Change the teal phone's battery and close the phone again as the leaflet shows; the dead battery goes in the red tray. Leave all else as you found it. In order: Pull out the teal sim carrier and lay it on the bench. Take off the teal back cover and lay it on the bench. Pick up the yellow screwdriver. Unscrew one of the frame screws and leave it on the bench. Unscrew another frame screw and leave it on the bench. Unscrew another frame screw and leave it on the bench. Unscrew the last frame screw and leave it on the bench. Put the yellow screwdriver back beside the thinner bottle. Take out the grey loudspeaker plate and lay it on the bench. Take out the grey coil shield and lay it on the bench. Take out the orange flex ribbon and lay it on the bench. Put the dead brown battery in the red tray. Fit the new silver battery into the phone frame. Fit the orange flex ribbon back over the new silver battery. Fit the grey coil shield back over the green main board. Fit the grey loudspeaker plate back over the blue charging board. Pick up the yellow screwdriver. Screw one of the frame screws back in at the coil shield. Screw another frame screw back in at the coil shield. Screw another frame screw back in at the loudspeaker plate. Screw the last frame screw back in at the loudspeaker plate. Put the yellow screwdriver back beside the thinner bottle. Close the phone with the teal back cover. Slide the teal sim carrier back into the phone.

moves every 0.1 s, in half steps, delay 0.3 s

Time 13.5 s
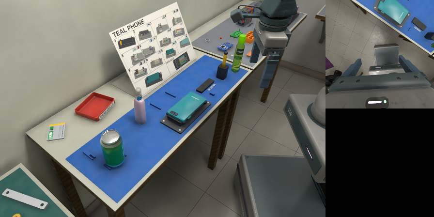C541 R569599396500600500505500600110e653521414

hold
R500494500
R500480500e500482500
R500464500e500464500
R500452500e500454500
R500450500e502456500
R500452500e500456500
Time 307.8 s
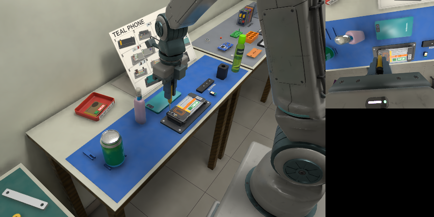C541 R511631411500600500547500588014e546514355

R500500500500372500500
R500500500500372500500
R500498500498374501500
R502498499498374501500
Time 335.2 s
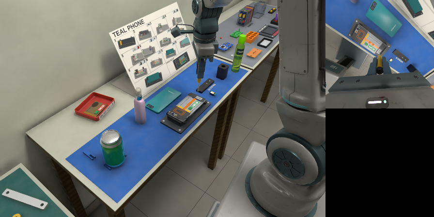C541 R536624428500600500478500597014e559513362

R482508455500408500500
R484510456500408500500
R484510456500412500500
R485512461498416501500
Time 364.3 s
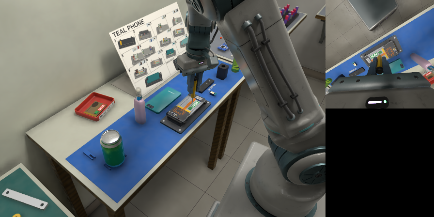C541 R532628417500600500417500444014e526522344

R524492556501414502500
R523496554503414500500
R523500554503414500500
R523502554501416502500
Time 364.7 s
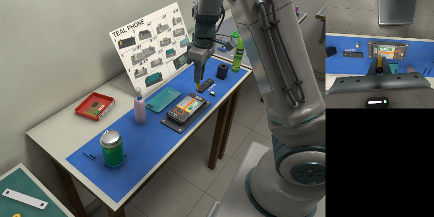C541 R537626429500600500464500407014e533520355

R524506556500416500500
R524510556500416500500
R524514553501414502500
R524520553501416502500
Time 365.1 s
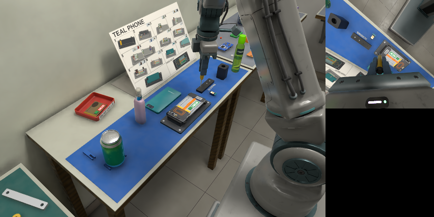C541 R542626442500600500530500405014e538521365

R523524551501418502500
R520528551501422502500
R519528547501426502500
R518526540502438499500
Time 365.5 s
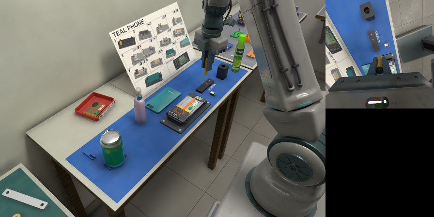C541 R547631452500600500578500438014e542525376

R513520531502452499500
R508514519501468502500
R506508513501480502500
R502504506500490500500
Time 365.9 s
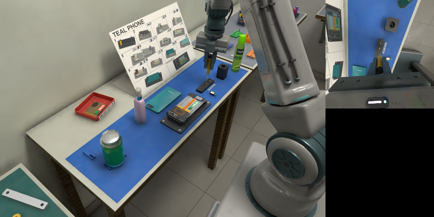C541 R550635459500600500596500471014e545529385

hold
hold
R500500500500500500500
R500500500
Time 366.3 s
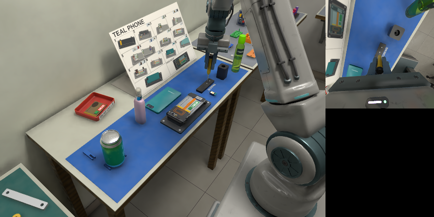C541 R551637461500600500598500480014e546530387

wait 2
R500504497
R500508497
R499508498
R500506500
R500506500
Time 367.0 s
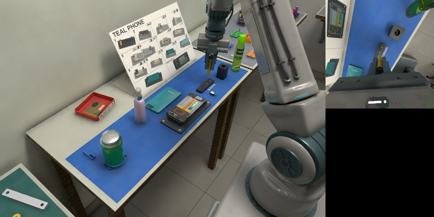C541 R551638461500600500598500480014e546530387

hold
R500504500
hold
hold
